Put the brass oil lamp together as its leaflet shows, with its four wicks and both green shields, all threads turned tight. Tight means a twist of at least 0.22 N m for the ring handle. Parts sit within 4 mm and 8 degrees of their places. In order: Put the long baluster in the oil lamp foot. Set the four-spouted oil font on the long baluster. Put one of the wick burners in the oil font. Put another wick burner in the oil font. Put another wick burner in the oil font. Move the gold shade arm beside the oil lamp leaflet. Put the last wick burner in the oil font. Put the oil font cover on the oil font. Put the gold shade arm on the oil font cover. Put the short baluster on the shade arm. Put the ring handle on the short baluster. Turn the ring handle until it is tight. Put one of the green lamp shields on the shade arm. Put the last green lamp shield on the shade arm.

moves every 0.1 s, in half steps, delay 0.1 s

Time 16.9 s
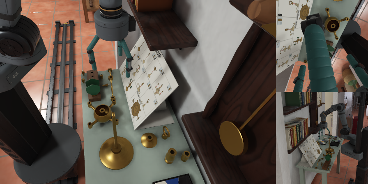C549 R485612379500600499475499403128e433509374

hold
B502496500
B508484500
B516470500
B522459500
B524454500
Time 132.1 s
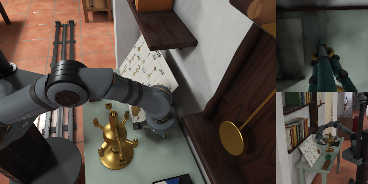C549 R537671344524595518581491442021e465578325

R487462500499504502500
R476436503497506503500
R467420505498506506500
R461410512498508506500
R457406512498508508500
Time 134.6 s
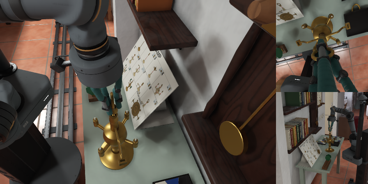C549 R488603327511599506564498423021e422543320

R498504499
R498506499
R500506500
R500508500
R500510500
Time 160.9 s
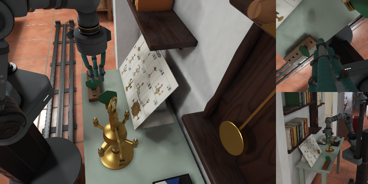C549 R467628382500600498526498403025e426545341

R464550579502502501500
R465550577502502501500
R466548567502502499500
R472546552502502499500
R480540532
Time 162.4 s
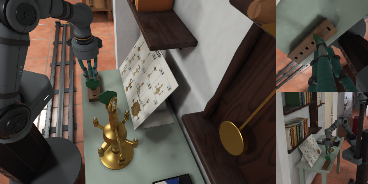C549 R454654406500600500523500403025e429552360

R500538500
R500530500
R500516500
hold
R500500500
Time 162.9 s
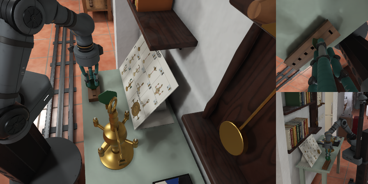C549 R454661407500600500523500403025e430556362

R500500500500500500476
hold
hold
hold
hold
hold
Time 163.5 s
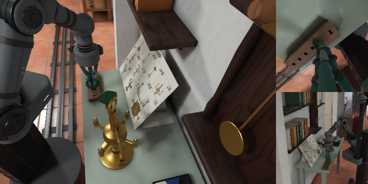C549 R454661406500600500523500403008e430556362

hold
hold
R500496500
R500484500
R500470500e491494487
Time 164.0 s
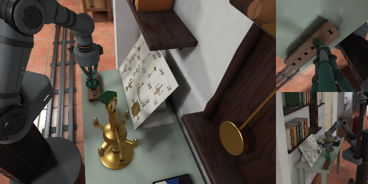C549 R454661407500600500523500403007e430555362

R500464500
R500468500
R500482500500500500500
hold
hold
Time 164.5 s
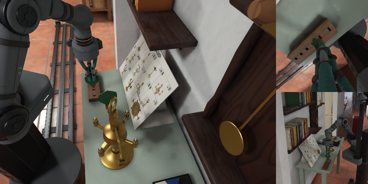C549 R454654407500600500523500403007e429553360

hold
R500484492
R499466477
R498454451500498500500
R496450428
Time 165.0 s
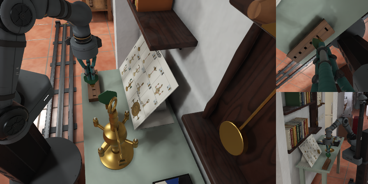C549 R454649403501600500523500403007e428552357

R497450412
R497454403
R496456399498498501500
R499458398
R503460397498498501500
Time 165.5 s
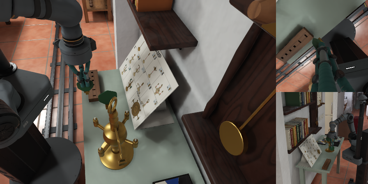C549 R454636378501600501524501403007e418544336

R506460395
R512460397
R515460398498498501500
R521460400
R527460400
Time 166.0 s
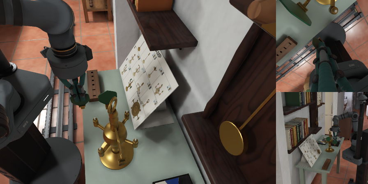C549 R457625350500600501526501403007e407541321

R535460402
R542462406
R550466408496498501500
R560468411
R569470416498498499500
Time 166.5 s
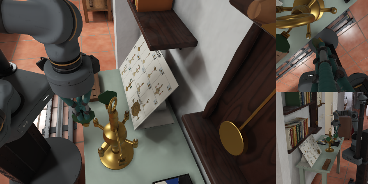C549 R467614325499600501527501404007e408541317

R576474420
R582482426498498499500
R587490432
R583506443496498499500
R572522454
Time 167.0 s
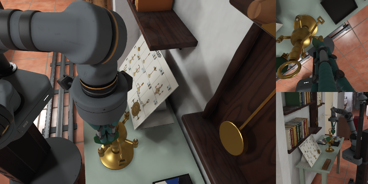C549 R488609305498600501528501404007e430547314

R545530474
R520530487
R505518497
hold
hold
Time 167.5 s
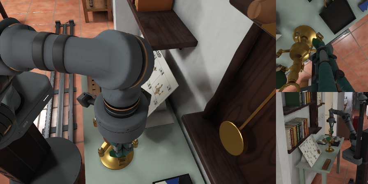C549 R496616300499600499528500404007e440551312

R502500501
R502502501e502508494
R502506501e502508494
R502508499
R502508501
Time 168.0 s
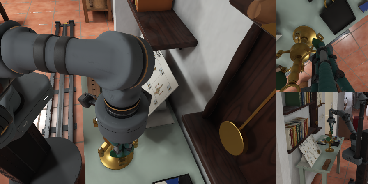C549 R496617300499600499528500404006e440552311

R500508500
R498510499
R500510500
R502510501
R500510500
